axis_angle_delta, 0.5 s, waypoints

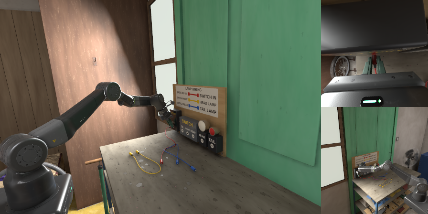R 794 401 69, 42 5 -91, 11 -99 0, 13. Base. Camera 354 -707 450, 31 93 -20, 94 -33 -7

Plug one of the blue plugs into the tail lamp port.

position: -0.4 0.0 0.4; rotation: 0.16 0.99 -0.03 0.4; gripper: 3.1
base: 0.0 0.0 0.0
